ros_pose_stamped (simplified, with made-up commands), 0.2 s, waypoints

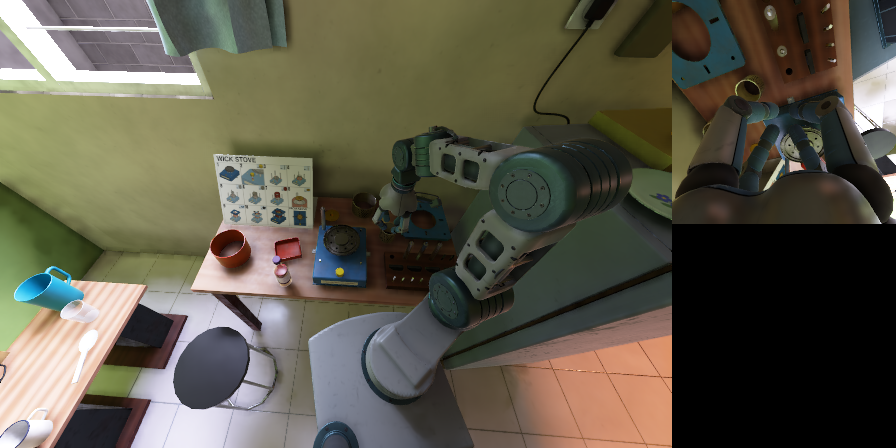R 423 -108 194, 0 0 -100, -19 98 0, 27, tips 0 -23 157, 23 0 158, 0 23 157, -22 0 157. Base. Head -11 52. Camera 14 149 773, 60 -12 -79, -19 -98 0
pose: {position: {x: 0.4229, y: -0.1084, z: 0.1941}, orientation: {x: -0.097, y: 0.995, z: 0.000, w: 0.002}}
gripper: {position: 0.0266}
thumb: {thumb_x: 0.0000, thumb_y: -0.0230, thumb_z: 0.1574}
index: {index_x: 0.0227, index_y: 0.0000, index_z: 0.1577}
middle: {middle_x: 0.0000, middle_y: 0.0226, middle_z: 0.1574}
ring: {ring_x: -0.0225, ring_y: 0.0000, ring_z: 0.1575}
base: {forward: 0.0000, left: 0.0000, turn_left: 0.000}
head: {pan: -0.192, tilt: 0.912}

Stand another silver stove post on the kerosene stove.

pose: {position: {x: 0.3962, y: -0.1511, z: 0.1790}, orientation: {x: -0.218, y: 0.976, z: 0.000, w: 0.002}}
gripper: {position: 0.0259}
thumb: {thumb_x: 0.0000, thumb_y: -0.0226, thumb_z: 0.1569}
index: {index_x: 0.0222, index_y: 0.0000, index_z: 0.1571}
middle: {middle_x: 0.0000, middle_y: 0.0219, middle_z: 0.1568}
ring: {ring_x: -0.0227, ring_y: 0.0000, ring_z: 0.1576}
base: {forward: 0.0000, left: 0.0000, turn_left: -0.001}
head: {pan: -0.190, tilt: 0.912}
